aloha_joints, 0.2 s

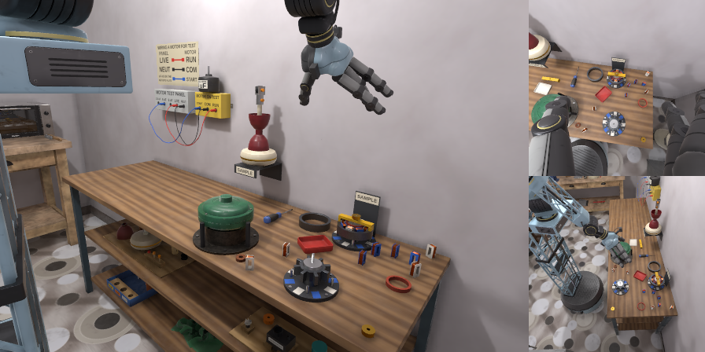R joints 64 37 45 129 -49 -6 90, 667 -158 533, 60 21 -77, 32 -95 -1, 152, tips 0 -93 176, 30 125 157, 0 90 178, -30 125 157. Torso joints 896. Base. Camera 13 -741 583, 57 77 -29, 81 -59 3
[1.118, 0.643, 0.784, 2.254, -0.857, -0.102, 1.567, 1.00, 0.000, -0.093, 0.176, 0.030, 0.125, 0.157, 0.000, 0.090, 0.178, -0.030, 0.125, 0.157, 0.896, 0.000, 0.000, 0.000]

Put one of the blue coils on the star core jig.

[1.121, 0.640, 0.786, 2.258, -0.800, -0.103, 1.518, 1.00, 0.000, -0.092, 0.176, 0.030, 0.124, 0.156, 0.000, 0.090, 0.178, -0.030, 0.124, 0.156, 0.873, 0.000, 0.000, 0.000]
